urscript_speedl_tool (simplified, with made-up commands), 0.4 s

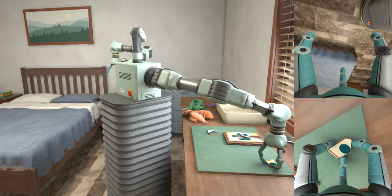R 571 555 952, -1 100 1, -89 0 -46, 52, tips 0 -34 147, 30 17 147, -29 17 146. L -272 260 1975, 0 100 0, 56 0 -83, 142, tips 0 82 147, 71 -41 147, -71 -41 147. Base. Camera 584, -1 23 97, 100 3 0

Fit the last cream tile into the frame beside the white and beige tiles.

right: speedl(in_tool([0.000, 0.000, 0.000, 0.00, 0.00, 0.00]), a=5)
right: rq_move(198)
right: set_thumb([0.000, 0.012, -0.003])
right: set_index([-0.015, -0.007, -0.004])
right: set_middle([0.014, -0.009, -0.005])
left: speedl(in_tool([0.000, 0.000, 0.000, 0.00, 0.00, 0.00]), a=5)
left: rq_move(0)
left: set_thumb([0.000, 0.000, 0.000])
left: set_index([0.000, 0.000, 0.000])
left: set_middle([0.000, 0.000, 0.000])
set_base([0.000, 0.000, 0.000])
